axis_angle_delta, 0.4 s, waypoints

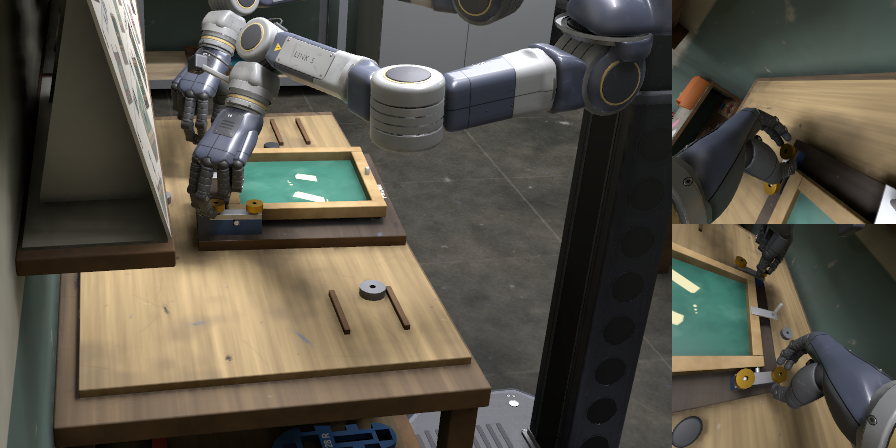R 572 -165 80, 0 0 -100, 60 80 0, 29, tips 15 24 124, 24 69 125, 6 69 125, -10 40 66, -22 39 59. L 589 97 80, 0 -1 -100, -63 -78 0, 29, tips 15 -25 124, 24 -68 125, 6 -68 125, -10 -41 65, -21 -39 59. Base. Camera 734 1411 727, -22 -86 -46, -97 22 5

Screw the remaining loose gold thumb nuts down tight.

right position: -0.1 0.0 -0.1; rotation: 0.01 0.01 1.00 6.5; gripper: 3.0; thumb: 0.0 -0.1 0.0; index: 0.0 0.0 0.0; middle: 0.0 0.0 0.0; ring: 0.0 0.0 0.0; little: 0.0 0.0 0.0
left position: -0.1 -0.1 0.0; rotation: 0.01 0.02 1.00 28.0; gripper: 2.9; thumb: -0.1 -0.1 0.0; index: 0.0 0.0 0.0; middle: 0.0 0.0 0.0; ring: 0.0 0.0 0.0; little: 0.0 0.0 0.0
base: 0.0 0.0 0.0
